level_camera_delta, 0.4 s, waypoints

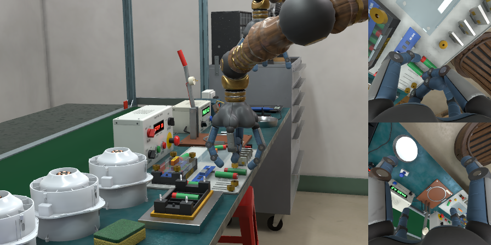R 295 151 1985, 0 100 0, -32 0 -95, 195, tips 0 -110 179, 109 0 179, 0 109 179, -109 0 179. L 138 385 1403, 0 100 0, 33 0 94, 0, tips 0 -14 159, 44 0 179, 0 24 112, -44 0 179. Base. Camera 426, -1 18 98, 100 3 0

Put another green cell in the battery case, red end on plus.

R500500500t500500500m500500500 L500512500500500500500t500497496i500500500m500502502r500500500 B500500500
